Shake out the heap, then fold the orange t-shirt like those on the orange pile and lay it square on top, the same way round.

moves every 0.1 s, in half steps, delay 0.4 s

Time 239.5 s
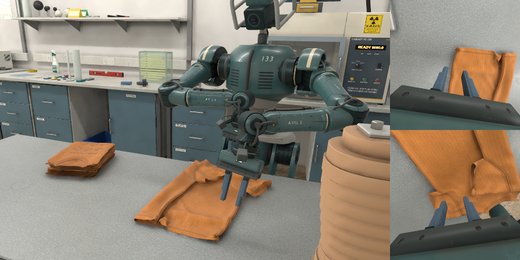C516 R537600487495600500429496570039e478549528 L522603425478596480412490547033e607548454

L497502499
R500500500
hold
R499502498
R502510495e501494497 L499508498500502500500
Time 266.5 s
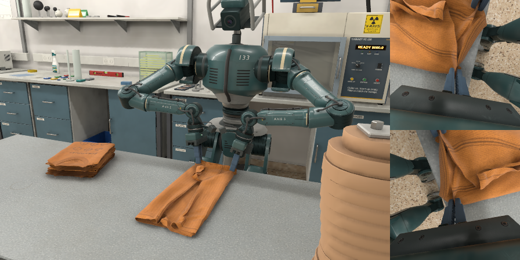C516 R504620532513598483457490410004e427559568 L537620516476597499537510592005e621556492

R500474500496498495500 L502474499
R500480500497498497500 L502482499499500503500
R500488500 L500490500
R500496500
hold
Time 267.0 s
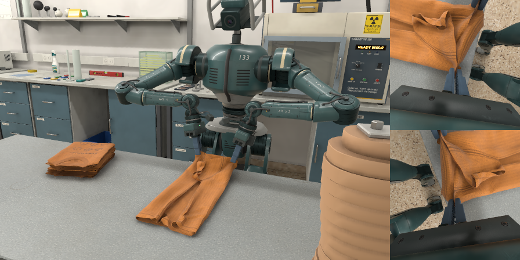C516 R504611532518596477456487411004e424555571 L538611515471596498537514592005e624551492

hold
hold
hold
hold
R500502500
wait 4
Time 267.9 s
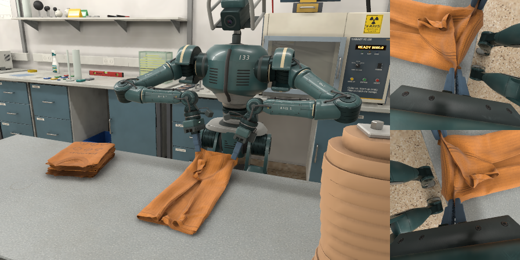C516 R504608532519595476457486411004e423554572 L538608515469595497537515592005e625550492

R498486501499500498500 L499488498503500501500
R497472499501500497500 L499474498
R499462498501500497500 L499462498504500500500
R498456496503500497500e492468492 L498456496504500500500
R498448496503500497500 L498450495505500502500
R498444496503500497500 L500448496505500502500
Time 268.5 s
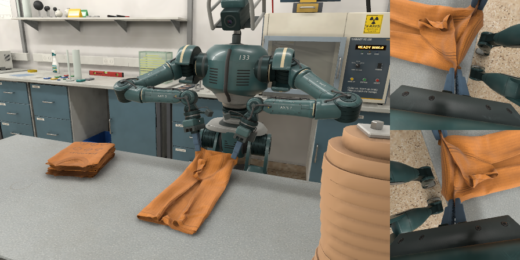C516 R503606532520595475457486411004e423553572 L538607515469595498537514592005e625550492

R498446496502498495500 L501448497506500499500
R496446495502498495500 L498446496504500500500
R498444495503500497500 L496446495505502502500
R498440495505500496500 L498444495507502501500
R497438493505500496500 L498440495506500499500e497464493
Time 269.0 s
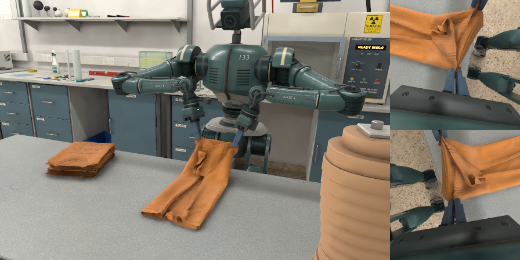C516 R503593531523595478456490411004e421546571 L537594514468595502537510593005e626544490

R497436493505500496500 L498438495506500499500
R497438493505500496500 L498442495506500499500
R496444491505500496500 L497448493506500499500
R494458487505500496500 L496460491506500499500
R494472485505500496500 L493472490506500499500
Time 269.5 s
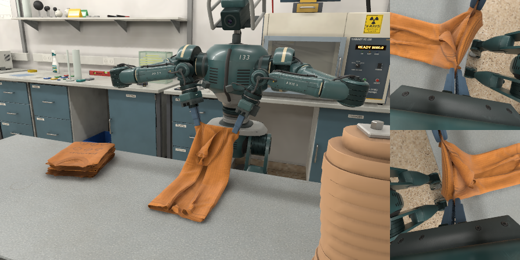C516 R502578530527594481456494410004e419538570 L537579513468594507537506593005e626537489

R493486479505500496500 L492488482508500499500
R488498473507500495500 L488498473507500497500
R483504462507500497500 L483504462507500497500
R480504454505500498500 L481504456505498498500
R479504452505500498500 L479504452505498498500
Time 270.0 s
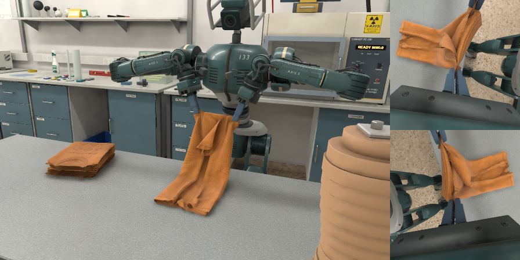C516 R501566527531594485456500410004e419532569 L536568511468594513537500593005e625531488

R480504454505500498500 L479504452505500498500
R483502462504500498500 L482504460504500498500
R487502471502500499500 L487504471502500499500
R494502485502500499500 L494502485
L498500495
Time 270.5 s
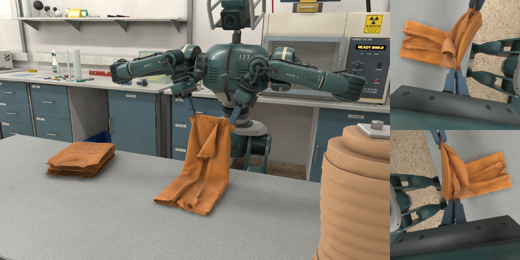C516 R496567516534594491456507410004e421533567 L531569500471594519537493593005e621532486

R500500500
hold
hold
hold
hold
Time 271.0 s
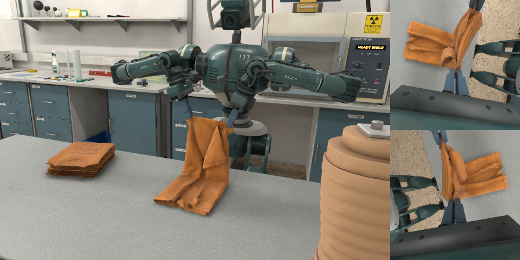C516 R494568511535594492457509410004e422534564 L529570495471594520537491592005e618533485

L500500500502500499500
hold
hold
hold
R491510480502500499500 L491508480
R481520456504500498500e509500485 L482520458502498499500
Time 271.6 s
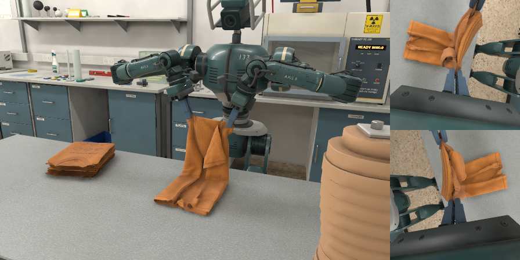C516 R494567511534594492457509410004e422534564 L529569495471594521537491592005e618533485

R472532436e515506478 L475530437505498498500e470506491
R471536428504500498500 L471536428505500498500
R470540426505500498500 L468538427504500498500
R468544427 L470544430504500498500
R470550432502500499500 L471548434504498498500
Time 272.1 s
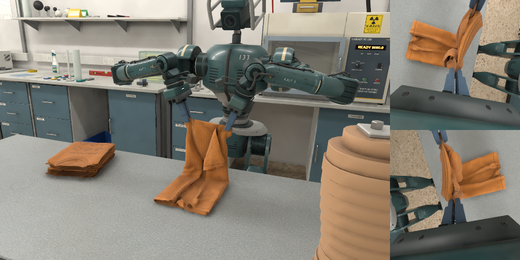C516 R491570505535593494457511410004e423534563 L526572489472594522537489592005e616534485

R473554438502500499500 L473552438
R474560441504500498500 L474558441502498499500
R475564443 L476562445
R478564451502500499500 L479562452501498497500
R482560458502498499500 L482558460501498497500
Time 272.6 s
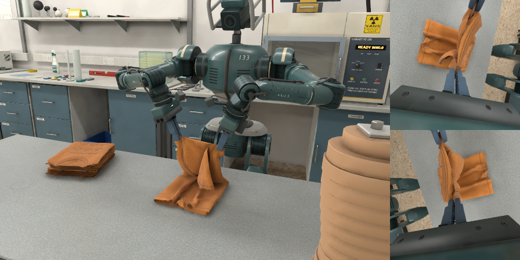C516 R484582487537593498457515411004e429539555 L518583471474593526536484592005e604538483

R486554467 L486552469502500499500e459512505
R489550474503500501500 L490548476502500499500
R490548478 L492546482502498499500
R491548480502500499500 L493544484502498499500
R491544480502500499500 L494542485502500499500
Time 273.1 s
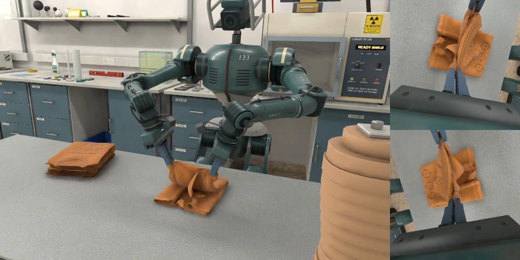C516 R478598474538592501459518411004e439545547 L513599458475593528535482592005e591544483

R493538484502500499500 L493536488502500499500
R495530489502500499500 L494530492502498499500
R496522491 L497522493
R499512494 L498512496
hold
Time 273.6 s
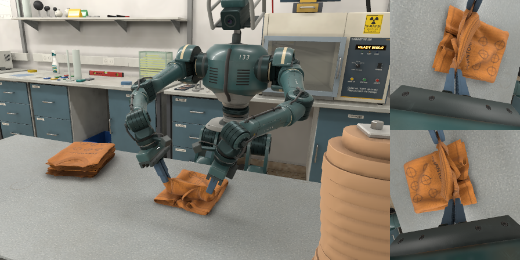C516 R475610468538592503459520411004e448549541 L511611453475592530535480591005e582548485

hold
hold
hold
hold
hold
R497502497 L497502497
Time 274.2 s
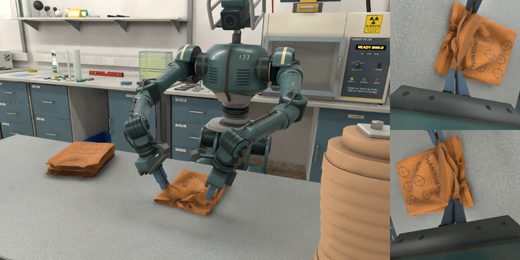C516 R475614467539592503459520411004e453550539 L510614452475592530534479592005e577549487

R493504494498498501500 L494504492497500499500
R492504491 L491506489496502500500
R489504490497500503510 L491504489494502501510
R493502490495500504508 L493502488493500503507
R496500491493500503516 L495500489493500503517
R498498490491500504500 L496498491491500504500
R497498488491500504508 L496496491491500504500
